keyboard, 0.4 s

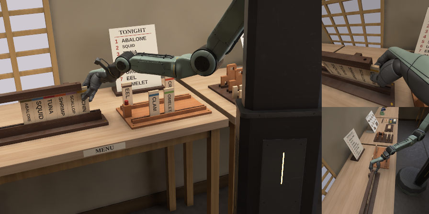R -353 634 1689, -60 78 -19, -35 -5 93, 3, tips 20 42 148, 27 65 150, 6 65 150, -16 58 146. Camera 757, -2 38 92, 100 4 0

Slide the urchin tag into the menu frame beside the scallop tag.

> a10 f1 s4 x3
